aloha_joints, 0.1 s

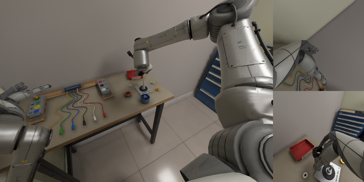R joints 104 68 -112 99 -121 68 -31, 699 -357 102, 49 13 -86, 26 -97 0, 25, tips 15 23 122, 18 79 124, 7 49 68, -11 46 60. L joints 26 22 -26 138 -17 -84 132, 616 171 238, 81 -58 -9, -57 -81 15, 104, tips 9 10 133, 25 -112 135, 7 -113 135, -11 -113 131. Torso joints 623. Base. Head -27 41. Camera 130 -39 509, 67 -34 -66, -45 -89 0
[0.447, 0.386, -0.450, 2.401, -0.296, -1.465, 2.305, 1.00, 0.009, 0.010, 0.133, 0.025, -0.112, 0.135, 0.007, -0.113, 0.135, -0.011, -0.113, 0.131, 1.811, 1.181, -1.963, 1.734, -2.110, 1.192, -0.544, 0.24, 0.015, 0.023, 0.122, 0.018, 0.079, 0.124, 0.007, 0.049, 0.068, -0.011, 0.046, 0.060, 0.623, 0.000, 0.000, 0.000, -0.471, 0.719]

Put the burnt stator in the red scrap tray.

[0.449, 0.387, -0.448, 2.404, -0.294, -1.468, 2.304, 1.00, 0.009, 0.010, 0.133, 0.025, -0.112, 0.135, 0.007, -0.113, 0.135, -0.011, -0.113, 0.131, 1.765, 1.102, -1.959, 1.539, -2.084, 1.098, -0.639, 0.09, 0.016, 0.044, 0.116, 0.021, 0.055, 0.114, 0.007, 0.048, 0.067, -0.011, 0.045, 0.061, 0.622, 0.000, 0.000, 0.000, -0.470, 0.719]
